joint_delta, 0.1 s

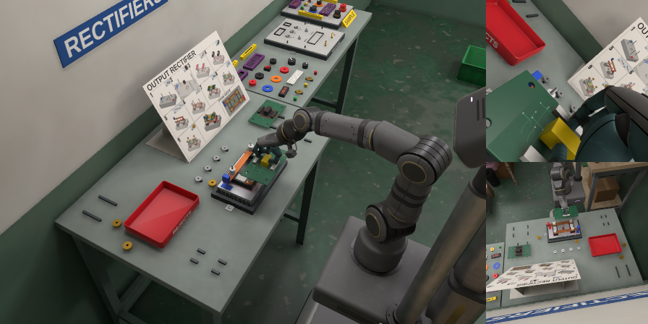R joints 40 -15 27 122 26 37 -29, 441 -29 147, 0 2 -100, 100 2 0, 7, tips 15 25 90, 15 51 91, 5 38 53. Torso joints 420. Base. Camera 65 777 1032, 35 -62 -71, -87 -49 0

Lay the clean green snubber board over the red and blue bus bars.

R500510454523521484432493t500505498i501494497m500500500 B500500500
